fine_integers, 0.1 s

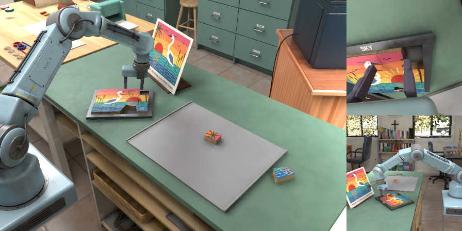R 664 132 50, -8 7 -99, 71 -69 -10, 56. Base. Camera -91 -781 754, 58 56 -59, 69 -73 -1
66410,13244,5000,-28083,-11867,722,5592,0,0,0

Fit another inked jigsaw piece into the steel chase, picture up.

66302,12192,7201,-28259,-11651,664,5593,6,7,-1
